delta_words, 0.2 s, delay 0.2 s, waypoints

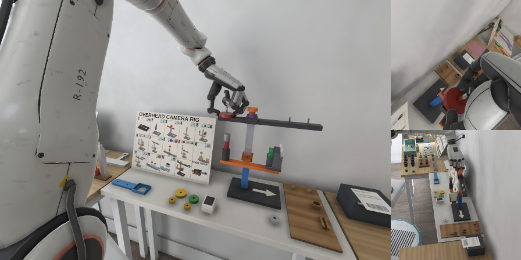R 121 161 663, -1 100 0, 99 1 -12, 28, tips 23 33 156, 23 100 157, 9 64 89, -14 61 79, -31 60 72. Camera 481, 0 31 95, 100 -1 0

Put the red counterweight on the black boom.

R up 4 tipaway 0 close 14t500502500i500499500m500499501r500500500l501500500
